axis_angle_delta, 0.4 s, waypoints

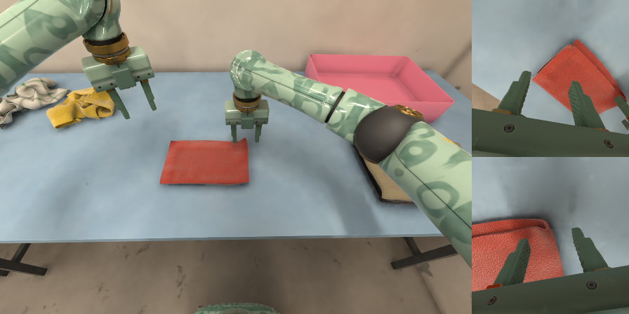R 585 -31 55, -1 -2 -100, 2 -100 2, 56. L 547 226 195, 0 0 -100, 51 -86 0, 51. Base. Head 0 52. Camera 176 0 485, 62 0 -79, 0 -100 0

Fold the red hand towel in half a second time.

right position: 0.0 0.2 -2.4; rotation: -0.30 -0.75 -0.59 0.7
left position: 0.0 0.0 0.0
base: 0.0 0.0 0.0
head: -0.1 -0.1
